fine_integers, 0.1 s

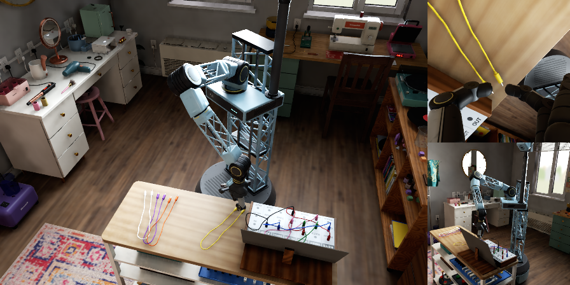R 403 459 55, -2 -6 -100, -30 -95 6, 23, tips 0 -24 158, 30 125 157, 0 22 160, -30 125 157. Base. Camera 1189 1318 1410, -46 -62 -63, -80 60 0
40287,45949,5480,30497,-4618,-108,2252,0,-2391,15780,3034,12464,15709,0,2191,16017,-3034,12480,15683,0,0,0

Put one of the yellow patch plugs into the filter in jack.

40249,45803,3020,30503,-4615,-107,2268,0,-2402,15774,3034,12461,15720,0,2201,16010,-3034,12505,15667,0,2,0
